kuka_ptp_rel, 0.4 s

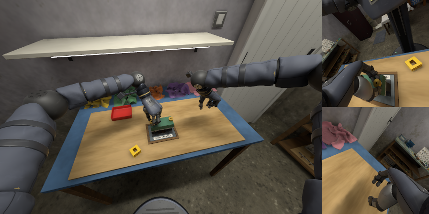R joints -63 147 53 98 81 -90 131, 566 -266 148, 0 0 -100, 33 -94 0, 36, tips 15 22 124, 24 72 125, 6 72 125, -10 40 66, -21 39 60. L joints 90 22 -94 77 127 -82 -86, 492 33 119, 0 1 -100, 73 68 1, 17, tips 15 -30 124, 24 -62 125, 6 -62 125, -10 -40 63, -21 -39 57. Torso joints 642. Base. Head -2 43. Camera 133 -3 559, 73 -2 -69, -3 -100 0

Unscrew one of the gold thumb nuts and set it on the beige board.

R: PTP_REL {A1 0.21, A2 -0.01, A3 0.10, A4 -0.13, A5 0.19, A6 -0.16, A7 -0.28}
R: GRIP(35.9)
L: PTP_REL {A1 7.42, A2 11.36, A3 -9.40, A4 20.08, A5 -11.22, A6 31.47, A7 46.32}
L: GRIP(1.8)
L: SET_thumb({thumb_x 0.7, thumb_y -5.0, thumb_z -2.4})
L: SET_index({index_x -0.3, index_y 3.6, index_z -1.0})
L: SET_middle({middle_x 0.2, middle_y 4.0, middle_z -2.2})
L: SET_ring({ring_x 0.1, ring_y 0.1, ring_z -4.1})
L: SET_little({little_x -0.4, little_y -0.3, little_z -2.3})
SET_torso({t1 -2.6})
